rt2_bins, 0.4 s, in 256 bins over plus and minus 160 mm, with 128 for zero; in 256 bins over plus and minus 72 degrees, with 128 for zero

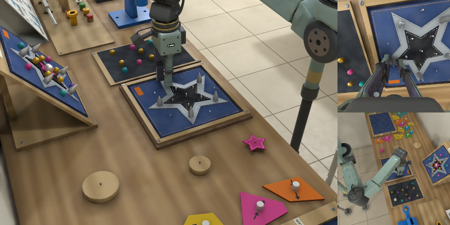R 599 -176 35, 0 0 -100, 15 99 0, 19. Base. Camera 979 637 681, -32 -69 -65, -90 44 -2

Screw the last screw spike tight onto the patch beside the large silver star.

0 128 128 127 128 128 219 215 128 128 128
